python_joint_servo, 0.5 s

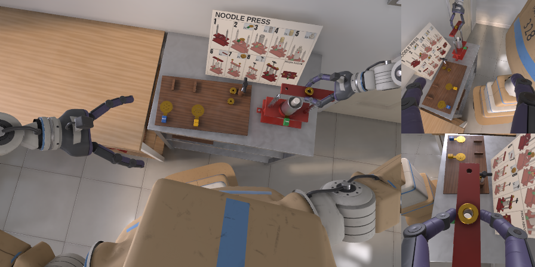R joints 30 79 -35 81 -70 27 113, 352 -458 1070, 25 57 -79, 92 -40 0, 29, tips 0 -23 145, 0 22 146. L joints 100 53 -58 127 -61 34 -172, 289 96 1364, -3 -77 -64, -100 5 -1, 126, tips 0 75 146, 0 -74 147. Torso joints 688. Base. Camera 140 -22 1921, 19 -4 -98, -25 -97 0
right.servo_j([0.532, 1.373, -0.619, 1.411, -1.220, 0.467, 1.965])
right.gripper.move(0.029)
right.move_thumb(0.000, -0.023, 0.145)
right.move_index(0.000, 0.022, 0.146)
left.servo_j([1.740, 0.918, -1.019, 2.222, -1.064, 0.597, -3.001])
left.gripper.move(0.126)
left.move_thumb(0.000, 0.075, 0.146)
left.move_index(0.000, -0.074, 0.147)
torso.move(0.688)
base.move(0.000, 0.000, 0.000)

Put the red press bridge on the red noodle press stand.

right.servo_j([0.491, 1.298, -0.660, 1.320, -1.160, 0.443, 1.888])
right.gripper.move(0.014)
right.move_thumb(0.000, 0.002, 0.134)
right.move_index(0.000, -0.016, 0.126)
left.servo_j([1.739, 0.918, -1.019, 2.224, -1.063, 0.596, -2.998])
